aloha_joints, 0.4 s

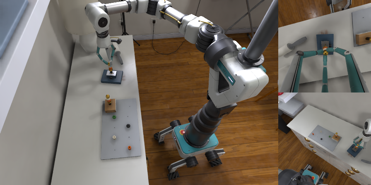R joints 94 71 -78 92 -91 100 164, 524 -410 936, 0 0 -100, 80 60 0, 12, tips 0 -10 198, 16 4 199, -9 7 198. Torso joints 278. Camera 533 337 1689, -14 -54 -83, -96 26 -1
[1.645, 1.238, -1.368, 1.597, -1.582, 1.754, 2.857, 0.07, 0.000, -0.010, 0.198, 0.016, 0.004, 0.199, -0.009, 0.007, 0.198, 0.278]

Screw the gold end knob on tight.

[1.644, 1.238, -1.367, 1.599, -1.581, 1.755, 2.874, 0.11, 0.000, 0.009, 0.191, -0.021, -0.004, 0.183, 0.017, -0.009, 0.185, 0.278]
